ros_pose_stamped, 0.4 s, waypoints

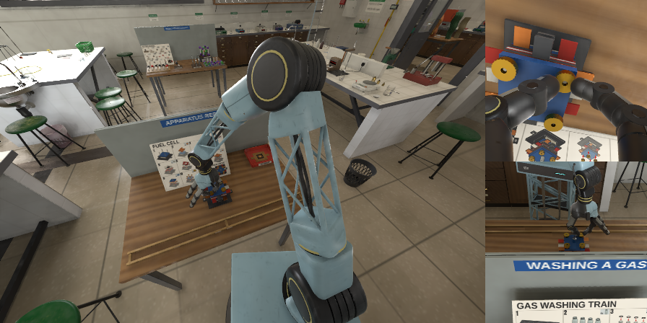R 509 356 896, 1 0 -100, -49 87 0, 11, tips 0 -19 174, 30 116 164, 0 15 175, -30 116 164. Camera 20 200 1644, 69 -2 -73, -3 -100 0
pose: {position: {x: 0.5095, y: 0.3557, z: 0.8958}, orientation: {x: -0.252, y: 0.968, z: 0.000, w: 0.003}}
gripper: {position: 0.0108}
thumb: {thumb_x: 0.0000, thumb_y: -0.0192, thumb_z: 0.1737}
index: {index_x: 0.0303, index_y: 0.1160, index_z: 0.1637}
middle: {middle_x: 0.0000, middle_y: 0.0148, middle_z: 0.1751}
ring: {ring_x: -0.0303, ring_y: 0.1162, ring_z: 0.1643}

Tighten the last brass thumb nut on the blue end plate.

pose: {position: {x: 0.5102, y: 0.3543, z: 0.8935}, orientation: {x: 0.129, y: 0.992, z: -0.001, w: 0.003}}
gripper: {position: 0.0000}
thumb: {thumb_x: 0.0000, thumb_y: -0.0068, thumb_z: 0.1688}
index: {index_x: 0.0303, index_y: 0.1035, index_z: 0.1720}
middle: {middle_x: 0.0000, middle_y: -0.0058, middle_z: 0.1666}
ring: {ring_x: -0.0303, ring_y: 0.1036, ring_z: 0.1725}
